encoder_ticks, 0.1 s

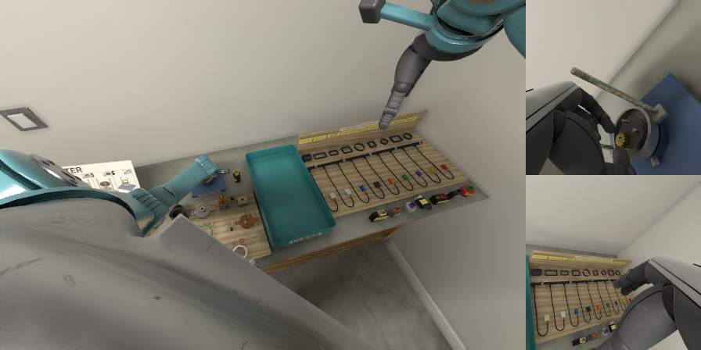R joints 90 5 -62 94 51 -112 73, 459 22 577, 0 0 -100, 100 0 0, 96, tips 15 -12 123, 21 106 124, 4 106 125. L joints 10 27 -2 56 -15 -54 63, 375 560 59, -15 15 -98, -53 -85 -5, 13, tips 18 -26 107, 18 -63 109, 6 -44 67. Torso joints 591. Base. Camera 76 41 780, 51 33 -79, 55 -84 0
3071,2102,1337,3122,2633,778,2875,96,15,-12,123,21,106,124,4,106,125,2163,2356,2022,2689,1876,1437,2760,13,18,-26,107,18,-63,109,6,-44,67,591,0,0,2048

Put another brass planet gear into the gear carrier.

3071,2102,1337,3122,2633,778,2875,96,15,-12,123,21,106,124,4,106,125,2127,2375,2042,2800,1909,1364,2726,10,18,-30,106,18,-64,108,6,-44,72,591,0,0,2048
